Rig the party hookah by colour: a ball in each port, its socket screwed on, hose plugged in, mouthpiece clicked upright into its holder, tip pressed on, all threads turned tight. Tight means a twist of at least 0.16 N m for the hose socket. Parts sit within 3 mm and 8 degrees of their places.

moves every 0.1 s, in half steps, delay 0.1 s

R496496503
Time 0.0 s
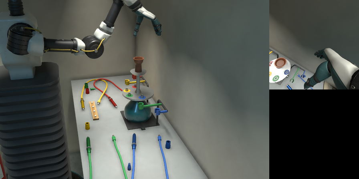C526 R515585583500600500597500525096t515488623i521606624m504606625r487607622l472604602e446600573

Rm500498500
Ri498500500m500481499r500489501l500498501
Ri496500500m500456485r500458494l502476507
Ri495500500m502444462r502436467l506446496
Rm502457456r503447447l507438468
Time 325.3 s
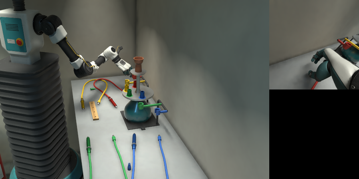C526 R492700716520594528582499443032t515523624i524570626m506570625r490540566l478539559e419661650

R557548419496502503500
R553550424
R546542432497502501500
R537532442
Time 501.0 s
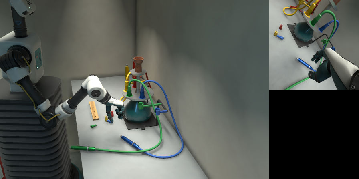C526 R477689546511598487576500565037t514521624i524573626m507573625r490541566l479539559e392686547

R550566503501498498500
R546572503501498498500
R538576504
R531566505498498499500
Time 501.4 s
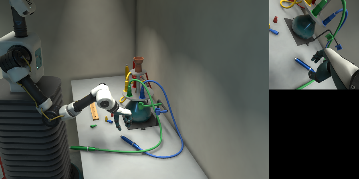C526 R487703547511599488575500566037t514521624i524573626m507573625r490541566l479539559e394685550

R522552505
R512528504
hold
hold
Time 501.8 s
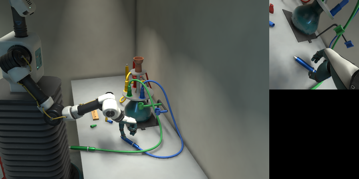C526 R493715547511599487574500567037t514521624i524573626m507573625r490541566l479539559e396685552

hold
R506512501498502499500
R514526498
R515534497500502500500
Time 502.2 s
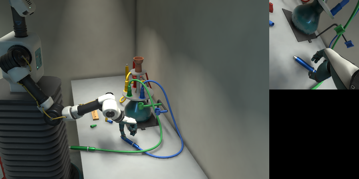C526 R493716547512598487575500566037t514521624i524573626m507573625r490541566l479539559e396685552

R512532495
R505530496
R502524496
R500514500
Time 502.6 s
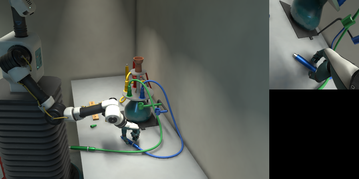C526 R496723546511598487575500566037t514521624i524573626m507573625r490541566l479539559e397684552

hold
hold
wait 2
Rt501504501i500494500m500495500
hold
